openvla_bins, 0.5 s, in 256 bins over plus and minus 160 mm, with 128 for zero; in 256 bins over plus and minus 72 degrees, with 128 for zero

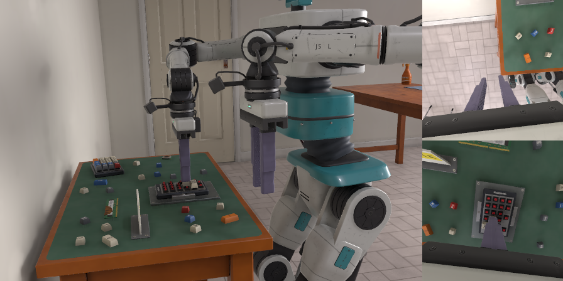R -69 97 1163, 3 97 22, -18 -21 96, 0. L 100 83 834, 4 97 22, -24 -20 95, 33. Base. Camera 1181, -4 -97 -22

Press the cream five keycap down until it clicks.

128 136 130 128 128 128 0 128 128 128 128 128 128 65 128 128 128
